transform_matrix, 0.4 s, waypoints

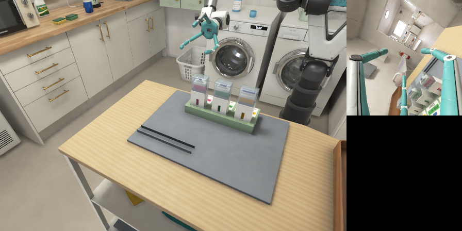R 455 -434 296, 100 8 -2, -2 0 -100, 108, tips 0 -60 200, 53 30 200, -53 30 200. Base. Camera 1164 -42 601, -63 -44 -64, -56 83 -3
matrix: 0.077 -0.016 0.997 0.455 -0.997 0.001 0.077 -0.434 -0.002 -1.000 -0.015 0.296; gripper: 0.108; thumb: 0.000 -0.060 0.200; index: 0.053 0.030 0.200; middle: -0.053 0.030 0.200
base: 0.000 0.000 0.000

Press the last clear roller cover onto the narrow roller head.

matrix: 0.075 -0.013 0.997 0.460 -0.997 0.002 0.075 -0.448 -0.003 -1.000 -0.013 0.319; gripper: 0.109; index: 0.052 0.030 0.199; middle: -0.052 0.030 0.200
